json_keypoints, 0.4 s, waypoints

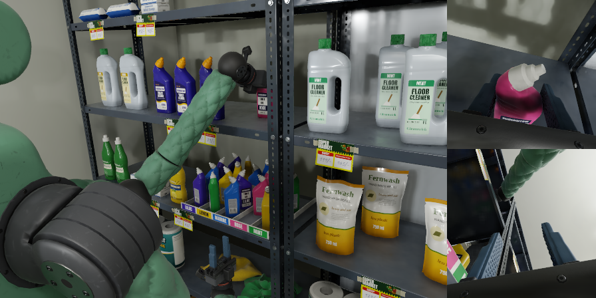R 703 -102 -1, 0 0 100, -97 26 0, 55. L 980 -185 467, 87 -23 -43, -26 -97 0, 54. Base. Camera -236 -583 642, 86 41 -29, 41 -91 -6
{"right": {"points": [703.1, -101.5, -121.2, 739.1, -111.2, -1.2, 666.6, -91.8, -1.3]}, "left": {"points": [875.3, -157.2, 518.7, 970.1, -221.0, 466.7, 989.2, -149.3, 466.5]}, "base": [0.0, 0.0, 0.000]}

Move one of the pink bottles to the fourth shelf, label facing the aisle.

{"right": {"points": [703.3, -101.5, -121.2, 739.2, -111.2, -1.1, 666.8, -91.8, -1.2]}, "left": {"points": [876.4, -157.4, 519.5, 969.0, -228.5, 466.8, 991.9, -142.2, 466.5]}, "base": [-0.1, 0.0, 0.000]}
